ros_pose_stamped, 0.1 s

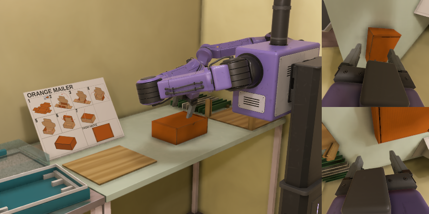R 606 -187 996, 25 17 -95, -4 99 17, 80. L 446 71 996, 38 -12 -92, 93 1 38, 80. Base. Camera -733 1466 1554, 65 -70 -29, -73 -69 1
right_pose: {position: {x: 0.6056, y: -0.1871, z: 0.9958}, orientation: {x: -0.012, y: 0.988, z: 0.085, w: 0.127}}
right_gripper: {position: 0.0802}
left_pose: {position: {x: 0.4455, y: 0.0708, z: 0.9960}, orientation: {x: 0.699, y: 0.686, z: 0.093, w: 0.180}}
left_gripper: {position: 0.0798}
base: {forward: 0.0000, left: 0.0000, turn_left: 0.000}

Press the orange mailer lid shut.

right_pose: {position: {x: 0.5932, y: -0.2214, z: 1.0097}, orientation: {x: -0.013, y: 0.989, z: 0.085, w: 0.123}}
left_pose: {position: {x: 0.4446, y: 0.0776, z: 0.9980}, orientation: {x: 0.699, y: 0.686, z: 0.095, w: 0.177}}
base: {forward: -0.0001, left: 0.0000, turn_left: 0.000}
